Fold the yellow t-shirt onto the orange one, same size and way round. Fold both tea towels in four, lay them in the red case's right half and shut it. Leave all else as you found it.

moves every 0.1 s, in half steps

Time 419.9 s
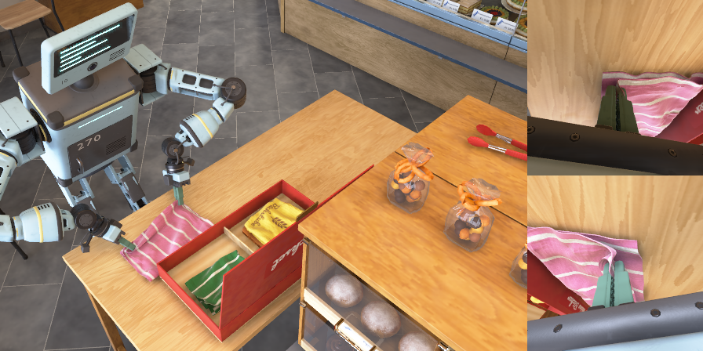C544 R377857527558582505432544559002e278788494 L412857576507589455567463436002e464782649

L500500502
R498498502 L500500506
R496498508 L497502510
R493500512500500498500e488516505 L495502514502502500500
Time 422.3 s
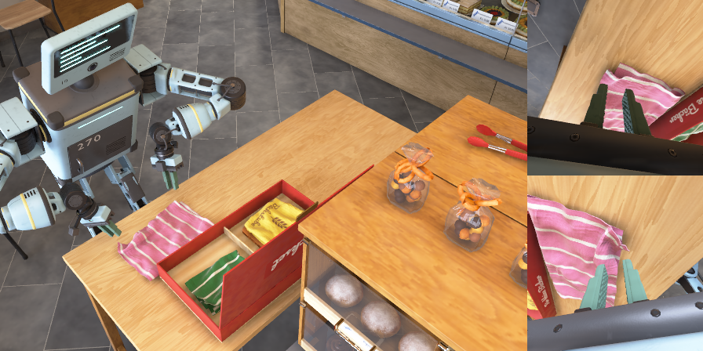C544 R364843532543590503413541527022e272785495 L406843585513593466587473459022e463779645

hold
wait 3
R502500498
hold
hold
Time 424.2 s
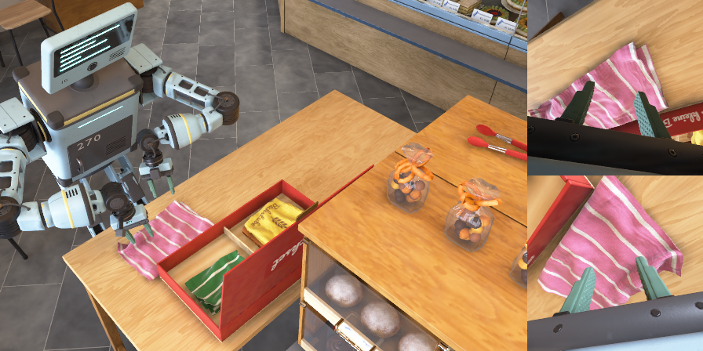C544 R391838522521598505406521472055e307778494 L400840572517594472598486513055e457785628

R546502495495476510506 L488502471498472506506
R544506496498478508500 L488504469498472506500
R544508498498480508505 L486506469496472506505e482510469
R544510500497480510500 L486508469496472506500
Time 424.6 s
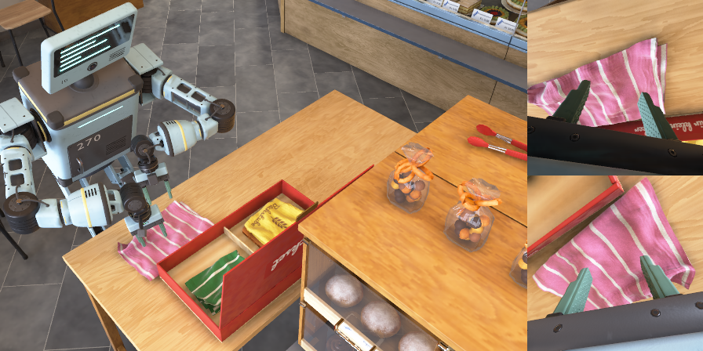C544 R401839521513599505411514456066e320777498 L397841566519594473593491534066e453788621

R544510500497478510506 L488506469498472506506
R544510500498478508500 L486506469498472506500
R544510500498478508505 L486508469496472506505
R544510500498478508500 L486506469496472506500
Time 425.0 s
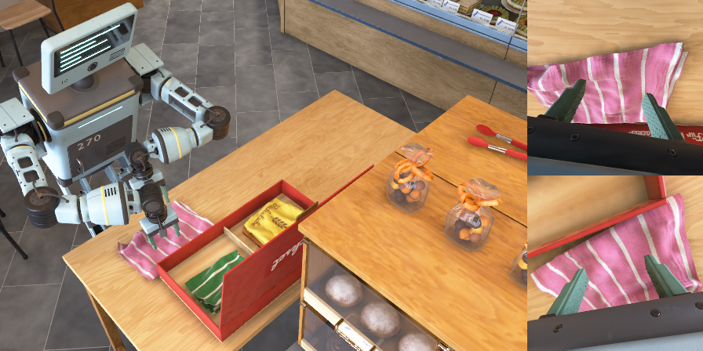C544 R409841522506600505418508443077e332778504 L394842560520595475586495551076e448791615

R544510500497480510506 L486506469498472506506
R544510500497480510500 L486508469498472506500
R540510500498480508500 L488506471496474506500
R526506499500488504500 L493504484
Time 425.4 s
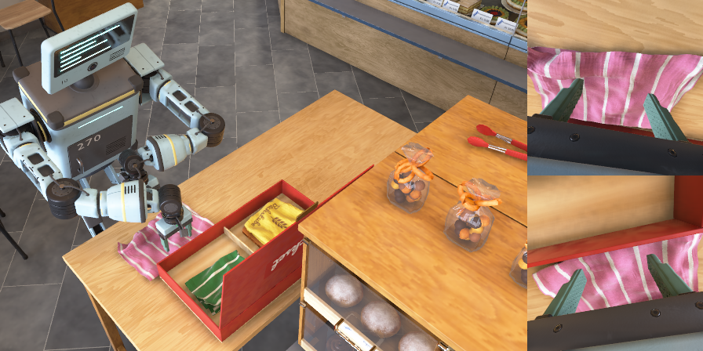C544 R419843522497600504429501430083e345779513 L391844553521595477572501570083e443795610

L496502494500496500500
hold
L500500500500500500500
hold
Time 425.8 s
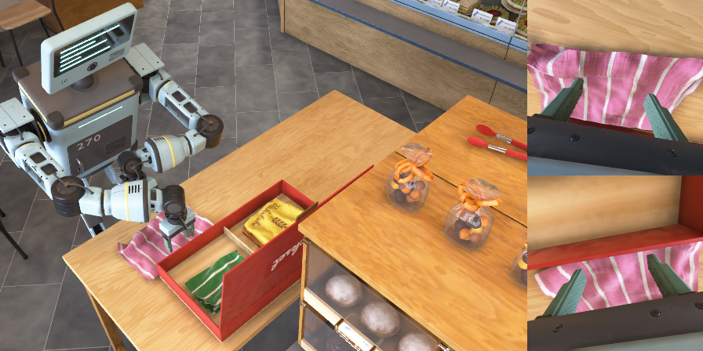C544 R421844522497600504430501429083e346779515 L390844552521595478570501571083e442795609

hold
hold
L502498500
hold
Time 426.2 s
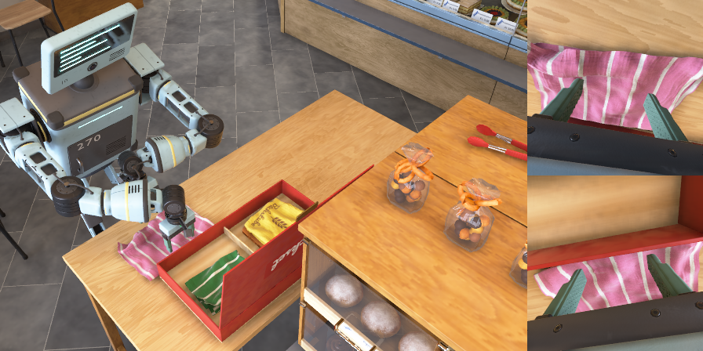C544 R421844522497600504430501429083e346779515 L391844552521595477570501571083e443795610

hold
hold
R500512500498498498500 L500514496500498500500
R500526502496496498500 L502526492498496502500
R498534502496496498500 L503532490e498510502
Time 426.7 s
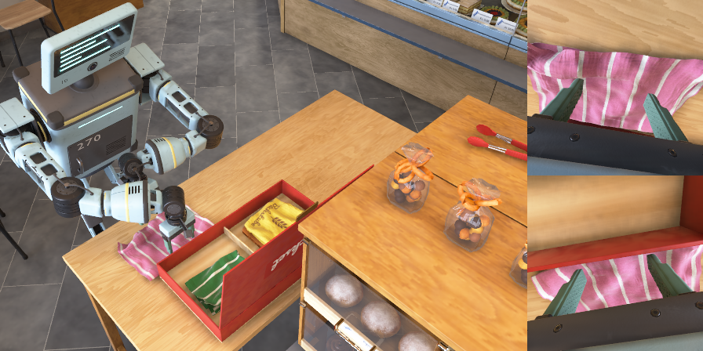C544 R420846522498600503431500428083e346780514 L391846551521595477569502572083e442797610

R500532504496496498500 L505532490500496500500
R500530502496496498500 L503530490500496500500
R500530502496496496500 L501532490498496502500
R500530502496496496500 L503530490498496502500
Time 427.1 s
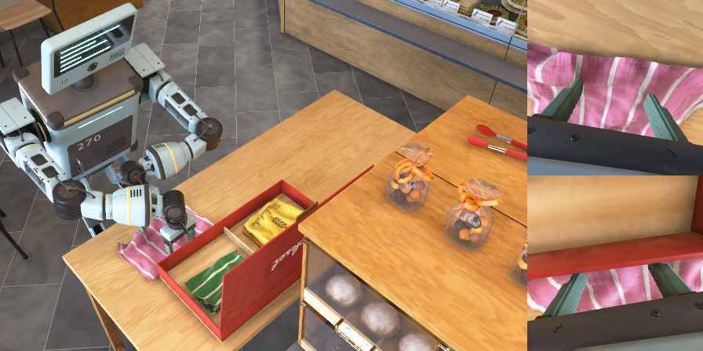C544 R421853522500600500433500426083e345783515 L392853549521595477567503574083e441799610

R500528502496496498500 L503528490
R500518502 L500518494
hold
L500500500
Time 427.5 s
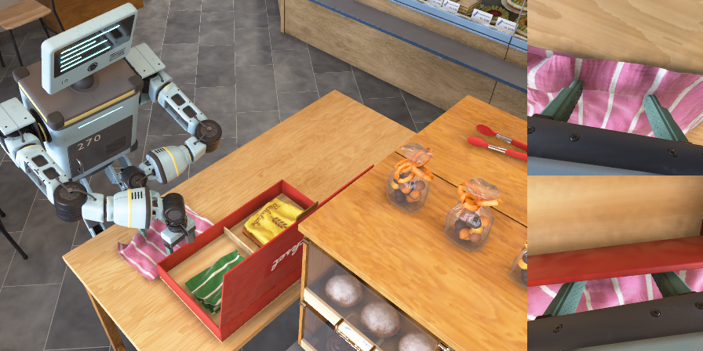C544 R420857523501600498434499425083e345785515 L392857547521595477566503575083e440801610

L500500500
hold
R500504500 L500504500
R500508500 L500506498
R500510500 L502508498
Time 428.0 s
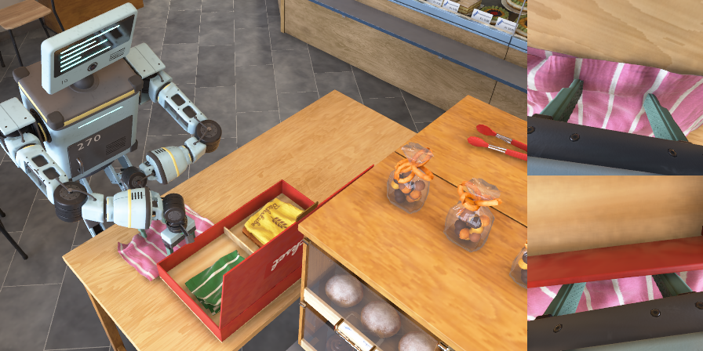C544 R421857523501600498434499425083e345785515 L392858547521595477566503575083e440802610

R500510500500500500500 L502508498
L502508498
L502508498
L502506498
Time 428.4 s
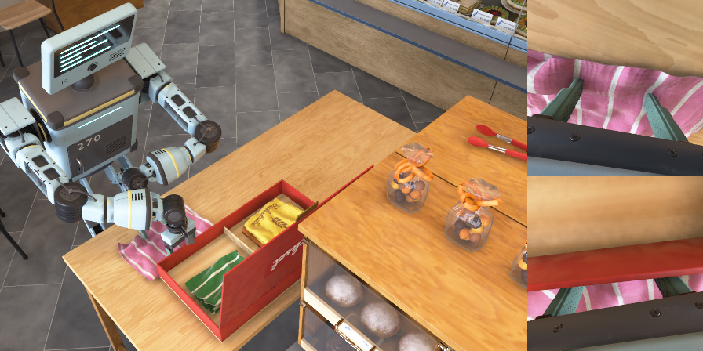C544 R421859523501600498434499425083e345786515 L392859547521595477566503575083e440802610

R500502500 L502508498
R500506498
R500508498500500500492 L502508498498500502492
R500508498
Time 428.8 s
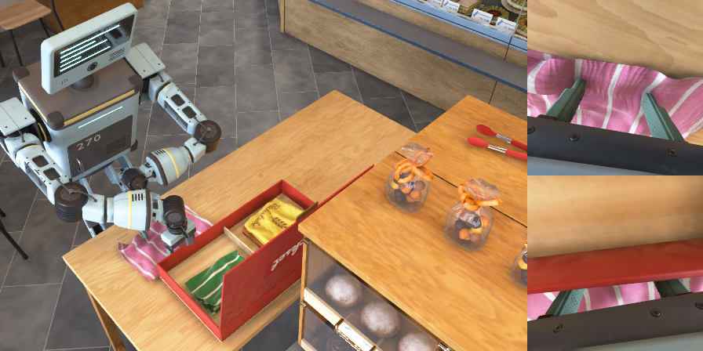C544 R420860523501600498434499425075e345787516 L393859547521595478566503575075e440802610

R502508500 L500506500
R500508498
R500508498500500500493 L500508498500500502493
hold
